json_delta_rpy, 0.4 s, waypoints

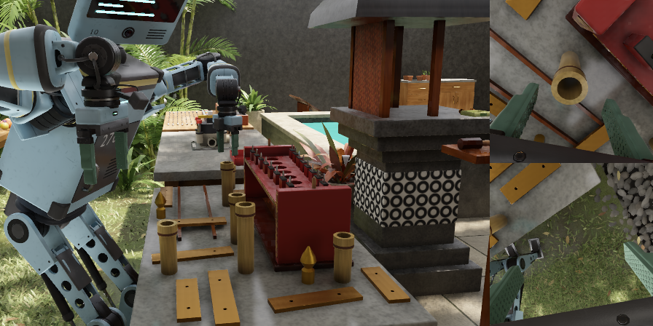R 352 -507 303, 0 0 -100, 0 -100 0, 110. L 387 249 198, 0 -1 -100, 77 -63 1, 70. Base. Camera 797 -1300 506, -22 95 -22, 98 22 -1

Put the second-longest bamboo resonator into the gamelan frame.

{"right": {"position": {"x": -0.1, "y": 0.0, "z": 0.0}}, "left": {"position": {"x": -4.1, "y": -1.7, "z": -54.9}, "rotation": {"roll": 0.0, "pitch": 0.0, "yaw": -0.5}}}
